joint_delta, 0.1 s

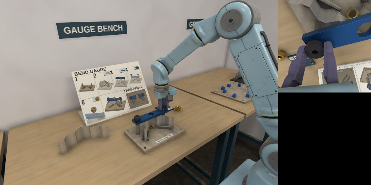R joints -4 25 6 106 -18 58 3, 528 71 114, 0 0 -100, 12 99 0, 29. Torso joints 473. Camera -10 550 492, 77 -51 -39, -56 -83 -3

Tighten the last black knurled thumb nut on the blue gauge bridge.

R448506427489534505745471
